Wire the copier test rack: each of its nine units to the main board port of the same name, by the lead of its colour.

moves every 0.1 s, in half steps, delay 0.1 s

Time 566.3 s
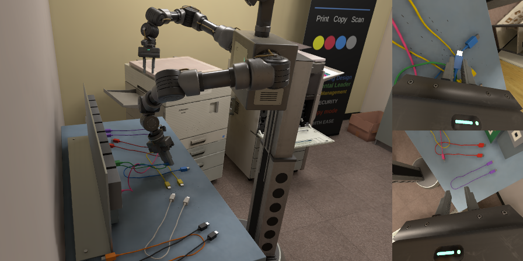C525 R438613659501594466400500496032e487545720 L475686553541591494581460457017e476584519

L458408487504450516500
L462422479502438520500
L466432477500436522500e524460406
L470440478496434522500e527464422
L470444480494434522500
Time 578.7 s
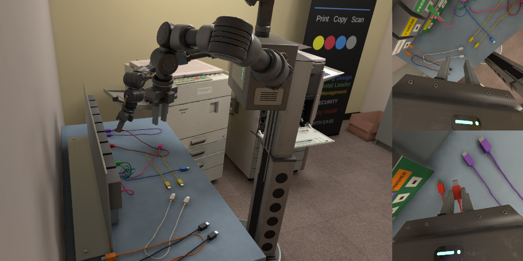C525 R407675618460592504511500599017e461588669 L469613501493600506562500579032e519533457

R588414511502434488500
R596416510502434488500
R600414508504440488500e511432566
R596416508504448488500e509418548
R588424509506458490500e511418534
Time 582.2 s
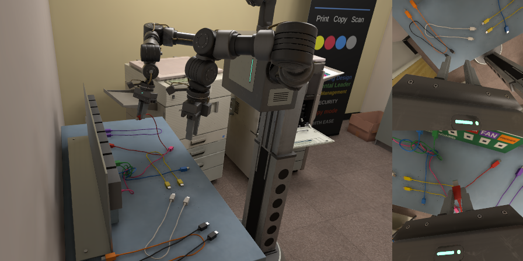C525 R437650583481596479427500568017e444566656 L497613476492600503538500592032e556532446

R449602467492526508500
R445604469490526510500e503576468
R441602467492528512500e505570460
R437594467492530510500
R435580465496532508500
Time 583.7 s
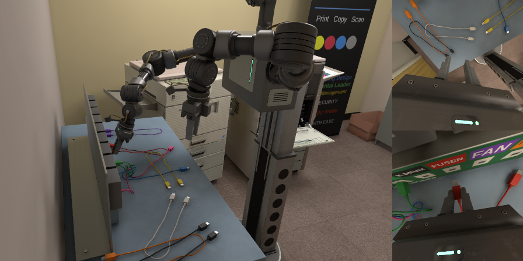C525 R410685569463592485463500593017e448593634 L497613476492600503538500592032e556532446

R470496488
R468494487
R476496490e504494482
R480498490e504494482
R480500492500500502500e504496484
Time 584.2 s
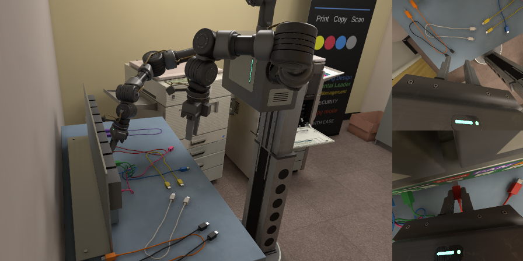C525 R404685567463592485463500593017e449593629 L497613476492600503538500592032e556532446

R476500490498500504500
R472498490498500506500
R474498490
hold
R478498492496502506500
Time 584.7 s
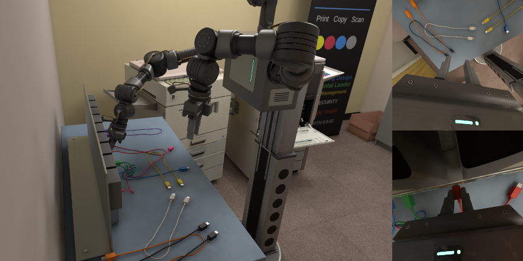C525 R402685566463592485462500593017e450593626 L498613476492600503538500592032e556532447

R484498496
R494498498498500502500
R502498502500502498500
hold
hold
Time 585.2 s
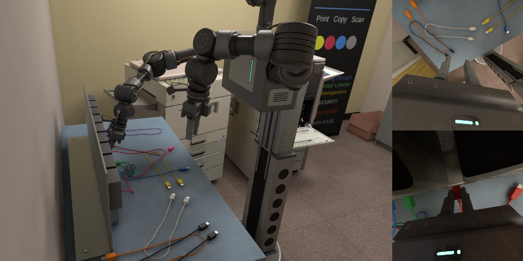C525 R402685566463592485463500593017e449593627 L497613476492600503538500592032e556532446

R502500502500500500500
hold
hold
R502500502500500500515
hold
hold
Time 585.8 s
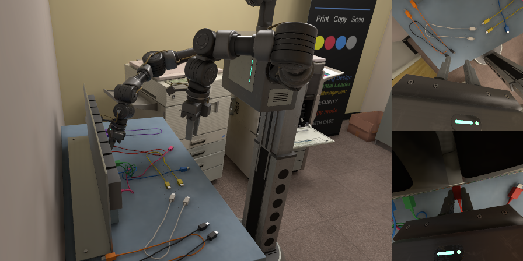C525 R402685566463592485463500593029e449593627 L497613476492600503538500592032e556532446

hold
R508488502
R518468506
R524448524500506500500
R523436552500518500500e481456554
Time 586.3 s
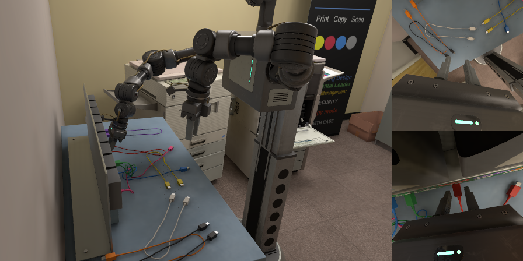C525 R404681567463592485463500593032e448590632 L497613476492600503538500592032e556532446

R507440582500536500500
R486454610500554500500
R468476627500564500500
R460490631500566502500e497494552
R466518611502556502500
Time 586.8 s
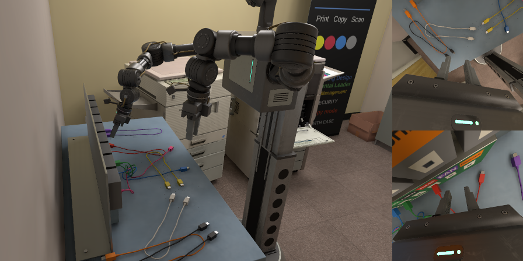C525 R403670591459591500501501600032e445584647 L497613476492600503538500592032e556532447

R477556572502538500500
R491580538502520500500e512560500
R496572512e514562498
R500546502e512546500
hold
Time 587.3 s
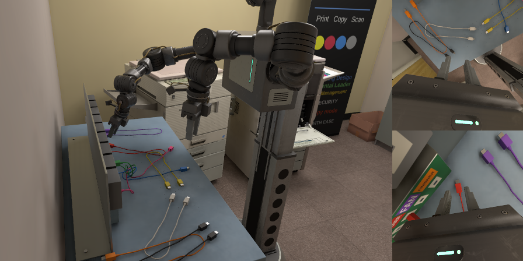C525 R398683604460591510524500597032e447595648 L497613476492600503538500592032e556532446

R500504500
hold
hold
hold
R500498500
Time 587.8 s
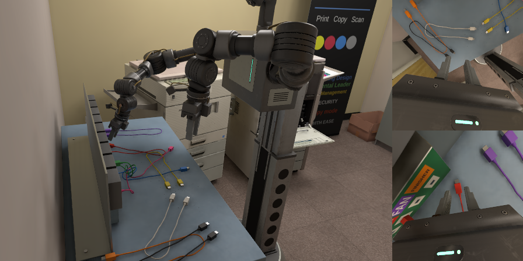C525 R398685604460591510524500597032e447596649 L497613476492600503538500592032e556532446

R500502500
R496516502e506518500
R492532502e510532496
R492542502498502498500e514542496
R494544502e514542496
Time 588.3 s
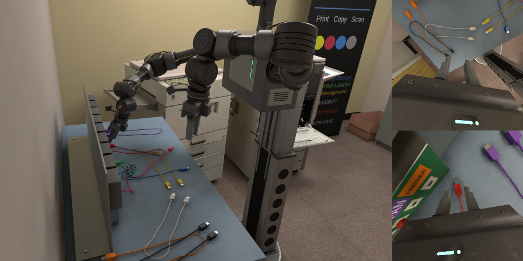C525 R397690604460591510525500597032e449601648 L497613476492600503538500592032e556532446

R498540502
R500532502
R500516500
hold
hold
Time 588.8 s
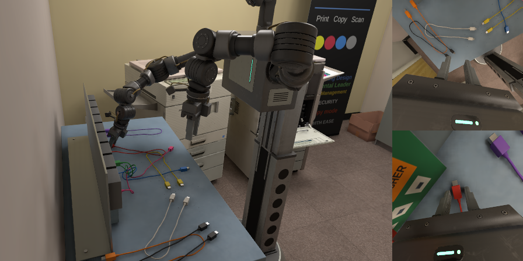C525 R397696604461591510525501597032e451606647 L497613476492600503538500592032e556532446

R498500500500500500468
hold
R500500500
hold
hold
hold
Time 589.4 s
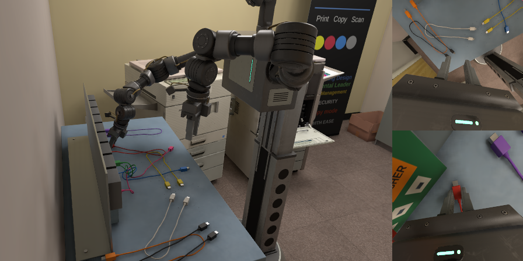C525 R397696604461591510525501597017e451606647 L497613476492600503538500592032e556532446

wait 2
R502474500
R506446498
R514418494500494500500
R526406488502486500500
R542398475502470500500
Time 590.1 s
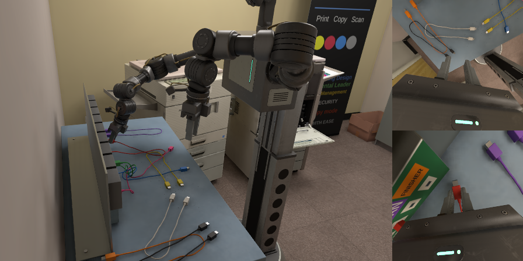C525 R399685603460591508522501597017e449600652 L497613476492600503538500592032e556532446

R557398461500456500500e486448530
R573408451500442500500e484432528
R583412443500434498500e482412518
R587418437502430498500e484410506
R587420427502430498500e488412488
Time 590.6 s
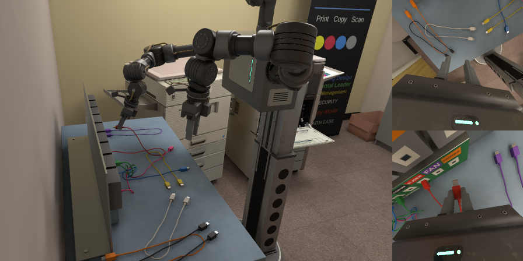C525 R415661592460591491479500598017e445582657 L497613476492600503538500592032e556532446

R581430415502438498500e491436466
R572440399500450498500e495444438
R554464383500468498500e498454404
R534484375e504470382
R514504372500502500500e514494370
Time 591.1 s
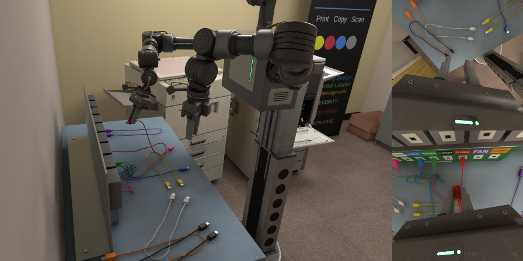C525 R432648569467591476441500581017e444569639 L497613476492600503538500592032e556532446

R496514376500514500500
R474528394500526500500
R455532419498530500500
R447532449498528502500
R454524473498522502500
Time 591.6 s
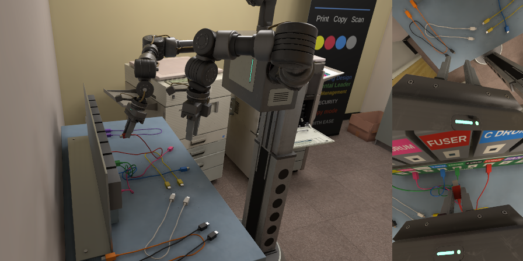C525 R427653542465592482455500589017e451574612 L497613476492600503538500592032e556532446

R472514490500514502500
hold
R498500502500502500500
hold
hold
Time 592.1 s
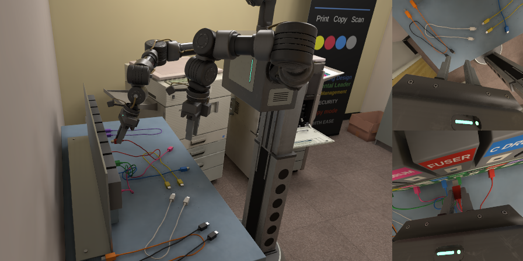C525 R422655540462591485463500593017e453575608 L497613476492600503538500592032e556532446

hold
R484500496
R468498493
R466498491
R474498492
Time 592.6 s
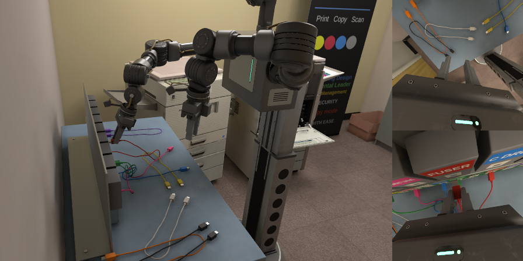C525 R417655539463592485463500593017e454575607 L497613476492600503538500592032e556532446

R480498492
R480498494498500502500
R472500492498500504500
R470500490498502506500
R474500492498502506500
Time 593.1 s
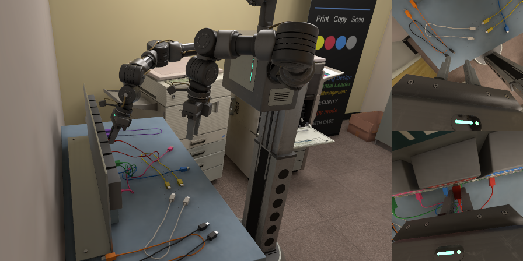C525 R414655537463592485462500593017e455576604 L498613476492600503538500592032e556532446

hold
hold
R484500496
R492500500498500502500
R500500504500500500500
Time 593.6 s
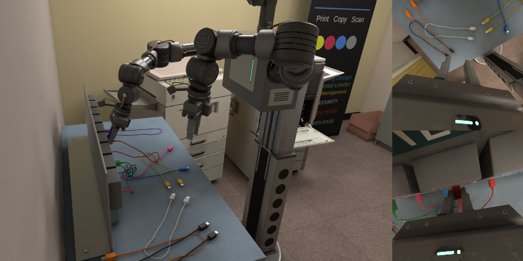C525 R414655537462591485463500593017e456576604 L498613476492600503538500592032e556532446

R502500504
hold
hold
hold
hold
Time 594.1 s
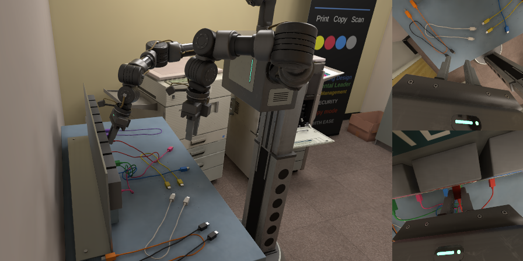C525 R414655537462591484462500593017e455576605 L497613476492600503538500592032e556532446

R502500504500500500515
hold
hold
hold
hold
hold
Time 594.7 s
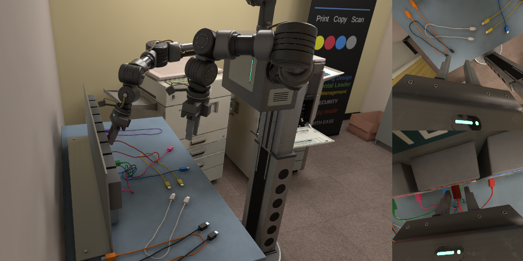C525 R414655538462591484463500593032e455576605 L497613476492600503538500592032e556532446

R506490502 L496510504500508500500
R520468508 L492528514500520500500
R534446523500498498500 L486554526500538500500
R547436547502490498500 L479574536500554500500
R551440577502480496500e464444593 L473590544500566502500
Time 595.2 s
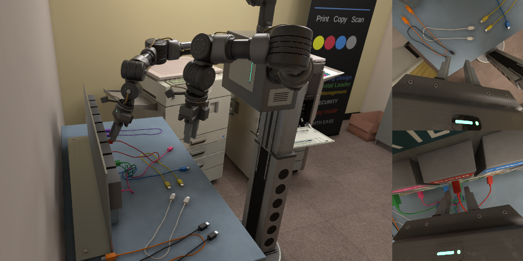C525 R419648540463592484462501592032e451570612 L495620479493600505554500584032e550537447

R552456603504468494500e462446621 L471598548502570504500
R548468621506462492500e468444635 L471598550508570506500
R550472629506460490500e478450640 L471600548512572508500
R546468629508464490500e490450634 L473596546518572508500
R540466629510468488500 L475594544524568508500
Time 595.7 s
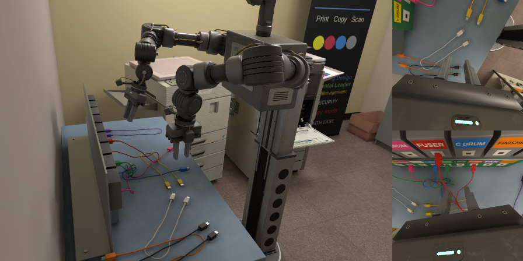C525 R431637567473594478437500578032e445557644 L488645491495599514593499538032e537552450

R530456628512474488500e512448622 L475594542528566508500e460570513
R522452628512480488500e522438614 L477604540530562504500e452574525
R516446628514484488500e534424605 L481608532526550502500e449580533
R510440632514490486500e542422599 L486614522518534500500e456584531
R506438624516494486500e545430587 L492600510510516502500e470574528
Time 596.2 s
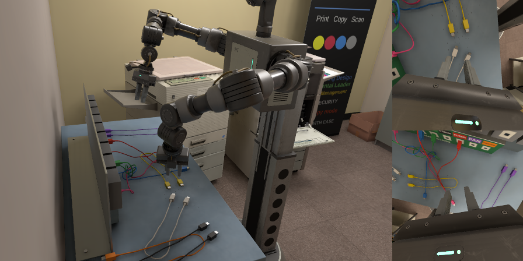C525 R437626599485597483424500565032e451542672 L482670501505593537599499487032e526571456

R504440616514496488500e549434575 L498578504
R504448598514496490500e545444559 L502548500500500500500
R503460574510496492500e535462541 L502522498
R501474546508498494500
R498490522
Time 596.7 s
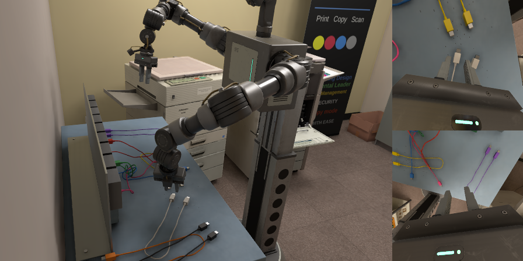C525 R438614621493599491422500562032e459531685 L482684502507592539598499483032e523579459

hold
hold
hold
L502516504502500502500
L502532508504502502500
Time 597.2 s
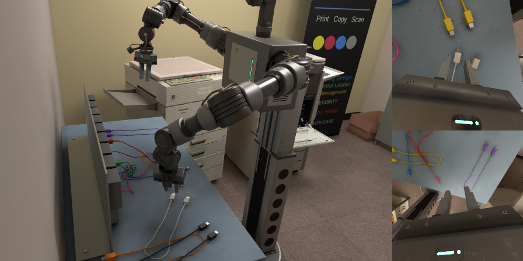C525 R438613624495600493421500562032e460531686 L482684501507592539599499483032e523579459

L502546508
L500544506
L502540502e500540508
L502530500e506536504
L502518500e506524502
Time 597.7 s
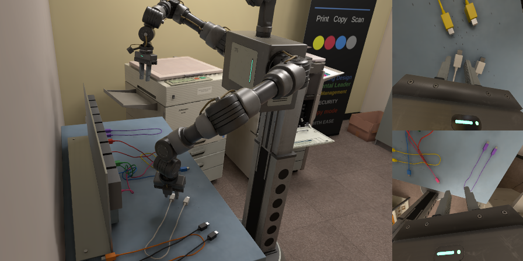C525 R438613624495600493421500562032e460531686 L482695503507591541598500482032e523589461

Le500508502
hold
hold
hold
L500500500500500500468
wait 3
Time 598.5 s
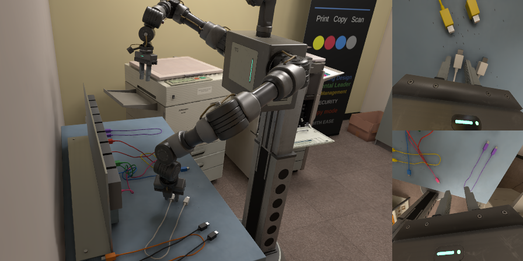C525 R438613624495600493421500562032e460530686 L482696503507591541598500482032e523590462

hold
hold
hold
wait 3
L500474498
L498446496500498500500
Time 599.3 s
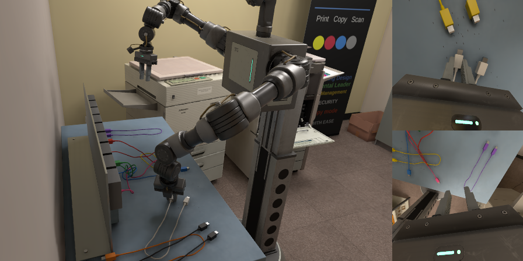C525 R438613624495600493421500562032e460530686 L482696503507591541598500482017e523589461

L492414494498492500500
L488400496494482500500
L478392502488464500500e520430474
L468398511484446498500e510434486
L462408515480436496500e496440502
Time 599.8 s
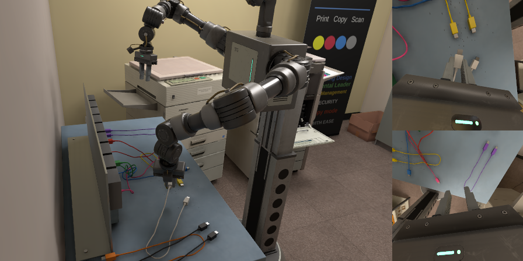C525 R438613624495600493421500562032e460531686 L480676502501593537600501495017e527577455

L458420517478434494500
L458434519480432492500
L454442521484428492500
L456458519488428492500
L458474517492428494500e459484545
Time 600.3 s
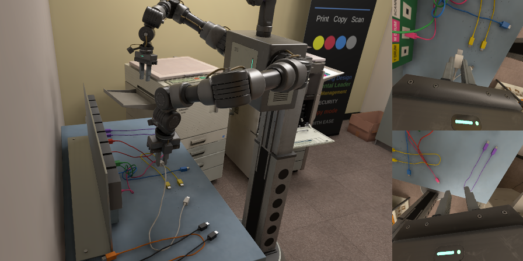C525 R438613624495600493421500562032e460530686 L468656507489598516583500556017e520564462

L456492519498426498500
L456510519502426502500
L458530519504426508500
L458546517504428512500
L458562519504430518500
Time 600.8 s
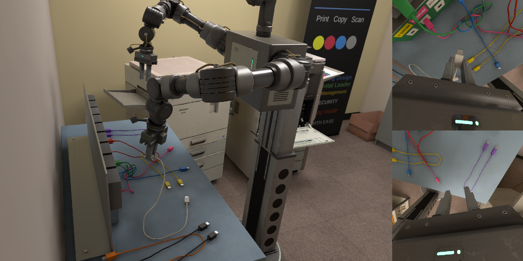C525 R438613624495600493421500562032e460530686 L457657511481598506534500594017e513570469

L456572517502430522500e482566528
L454578517500432524500e477568542
L448578513498434522500e473572556
L436578505496446518500e471568566
L428570493496460514500e473556568
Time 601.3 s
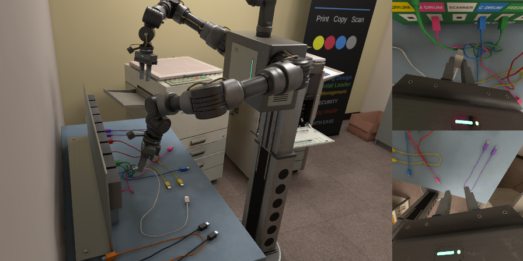C525 R438613624495600493421500562032e460530686 L446676515465593492476500597017e506587481

L434552485496478510500
L450534485498490506500
L472516488500498502500
L490506494
hold
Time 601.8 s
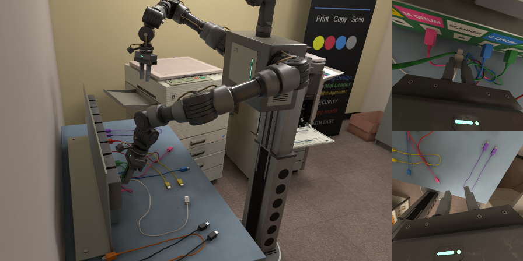C525 R438613624495600493421500562032e460530686 L433686513462591484462500593017e503593490

hold
hold
L486498490
L472494482500500498500
L470494482
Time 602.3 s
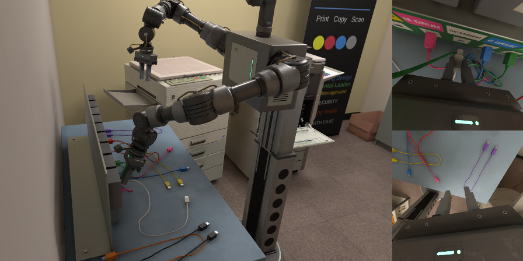C525 R438613624495600493421500562032e460531686 L431685511462591485463500593017e503593492

L476498488
L480500492
L480498490500502502500
L474498488500502502500
L468498487498502504500
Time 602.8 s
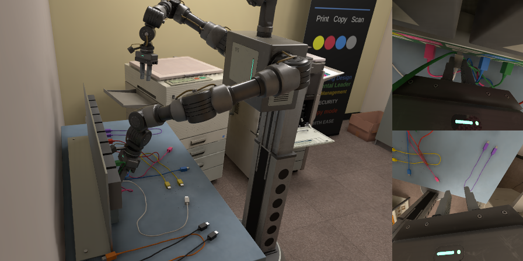C525 R438612624494600493421500562032e460531686 L427685509461591485463500593017e502594494

L472498486
hold
L476498488
L478498490
L486498492500502500500
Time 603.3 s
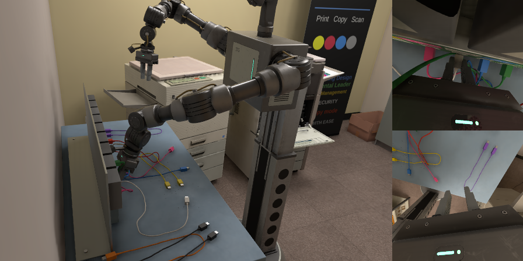C525 R439612625494600493421500562032e460530686 L426685509461591484462500593017e502594495

L496498496502502496500
L496498498
L496498498
hold
hold
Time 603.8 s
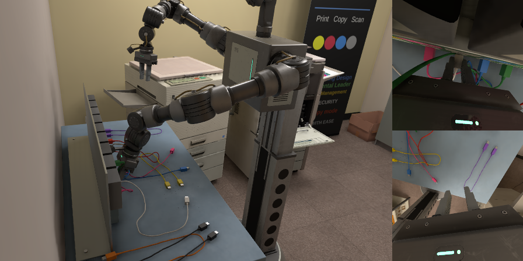C525 R438612624495600493422500562032e460531686 L426685509462591485462500592017e502594495

hold
L488500494500502498500
L482500492498502500500
L476500488498502502500
L470500486498502504500
hold
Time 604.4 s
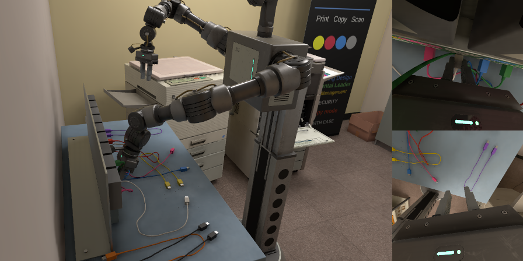C525 R439612625494600493421500562032e460531686 L426685509461591484462500593017e502594496

R490504496 L470500486498502504500
hold
hold
L470500484
L468500485
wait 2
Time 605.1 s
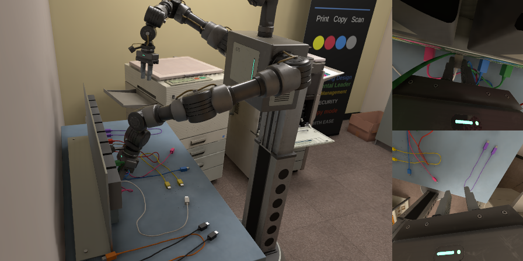C525 R439612625494600493421500562032e460530686 L426685509462591484462500593017e501594496

L468500485498502506500
hold
hold
hold
L492508498500500498500
hold
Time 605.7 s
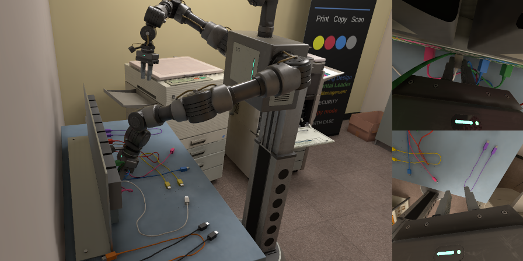C525 R439612625494600493421500562032e460530686 L426685509461591484463500593017e501594496

hold
hold
L498502498500500500500
hold
hold
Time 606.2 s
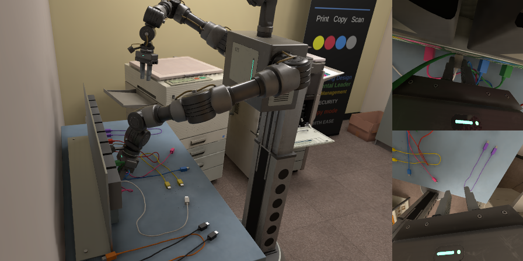C525 R438612625495600493422500562032e460530686 L426685509461591483461500592017e502594494

hold
L500500500500500500500
hold
hold
hold
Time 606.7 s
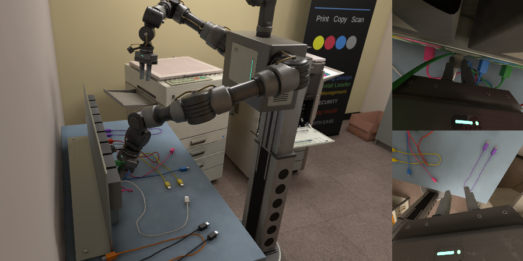C525 R438613624495600493422500562032e460530686 L426685509461591484461500592017e502594494

L502500500500500500510
L502500500500500500507
hold
hold
hold
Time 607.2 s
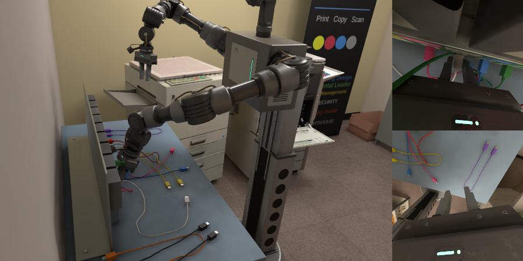C525 R438613624495600493421500562032e460530686 L426685509461591484461500592024e502594494

L498500498500504500500
L498502496
L510502500
L526502508500502496500
L534502513
L534502513502500496500
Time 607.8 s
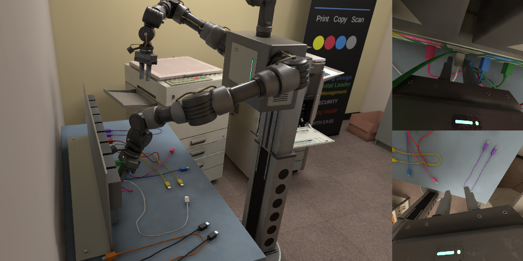C525 R438613624495600493421500562032e460530686 L429685510461591484463500593024e503594491

L522502510
L510500504
hold
L500500500500500500486
hold
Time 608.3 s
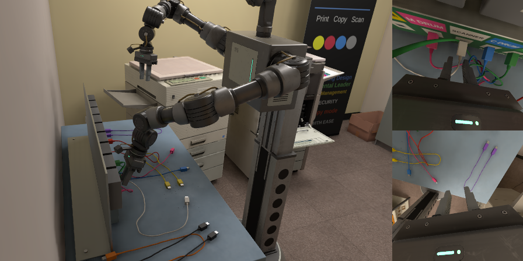C525 R438613624495600493421500562032e460530686 L433685511462591485463500593024e504594489

hold
hold
hold
L492500496
L484500492498500502500
L478498490498500504500
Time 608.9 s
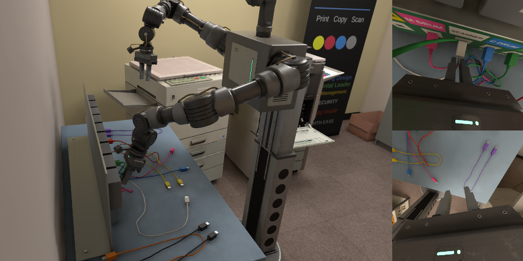C525 R438613624495600493421500562032e460530686 L432686511462591485463500593009e504595490

L476498488498500506500
L468498485498500508500
L462498481496498508500
L460498481
L460498481
